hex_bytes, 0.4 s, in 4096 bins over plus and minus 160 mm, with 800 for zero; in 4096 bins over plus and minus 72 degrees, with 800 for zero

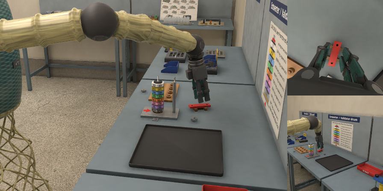R 249 530 1368, 20 98 4, 18 0 -98, 38. Base. Camera 591, 0 36 93, 100 1 0

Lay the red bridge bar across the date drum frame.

83A81E85F800800800A9B800800800
